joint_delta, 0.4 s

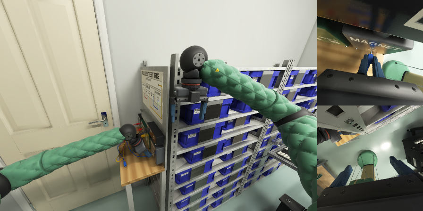R joints 94 49 -57 130 -63 115 -93, 510 -189 1268, 0 0 -100, 0 -100 0, 110. L joints 69 37 -73 120 77 -71 1, 661 -36 960, 10 -49 -86, -98 -22 1, 14. Torso joints 656. Camera 155 -16 1456, 93 -15 -34, -16 -99 0

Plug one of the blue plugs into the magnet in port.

L501488499493496498505486
